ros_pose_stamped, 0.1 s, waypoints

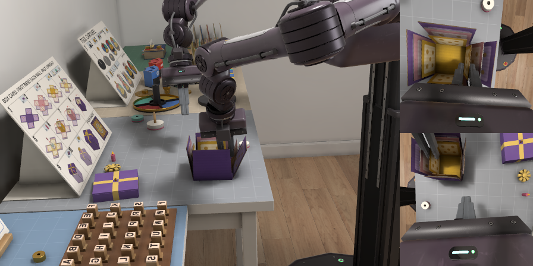R 462 -124 132, 6 40 -92, 99 -14 0, 0. L 392 35 63, -16 -31 -94, -96 29 6, 12. Base. Camera 695 1123 568, -20 -91 -37, -97 24 -6
right_pose: {position: {x: 0.4625, y: -0.1244, z: 0.1319}, orientation: {x: -0.740, y: -0.640, z: -0.156, w: 0.134}}
right_gripper: {position: 0.0000}
left_pose: {position: {x: 0.3924, y: 0.0347, z: 0.0632}, orientation: {x: 0.592, y: -0.786, z: 0.079, w: 0.160}}
left_gripper: {position: 0.0124}
base: {forward: 0.0000, left: 0.0000, turn_left: 0.000}

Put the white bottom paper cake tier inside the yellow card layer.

right_pose: {position: {x: 0.4625, y: -0.1247, z: 0.1318}, orientation: {x: -0.740, y: -0.640, z: -0.156, w: 0.134}}
left_pose: {position: {x: 0.3927, y: 0.0358, z: 0.0636}, orientation: {x: 0.592, y: -0.786, z: 0.079, w: 0.160}}
base: {forward: 0.0003, left: 0.0000, turn_left: 0.001}
